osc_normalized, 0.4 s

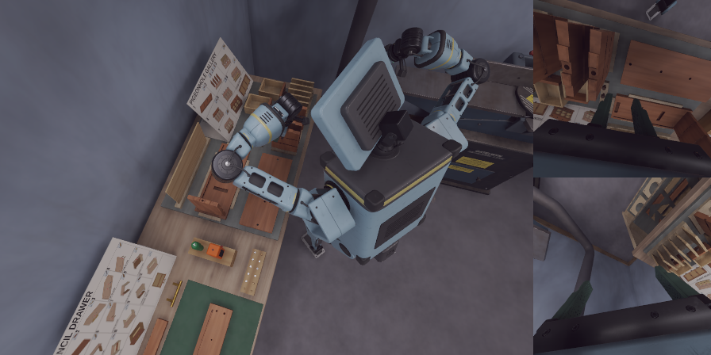R 427 -345 314, 42 1 -91, -1 100 1, 110. L 411 175 242, 15 13 -98, -66 75 0, 34. Base. Camera -71 498 1182, 34 -18 -92, -53 -85 -3

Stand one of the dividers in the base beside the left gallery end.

[0.000, 0.000, 0.000, 0.000, 0.000, 0.000, -1.00, 0.064, -0.364, 0.001, 0.000, 0.000, 0.000, 0.38, 0.000, 0.000, 0.000]
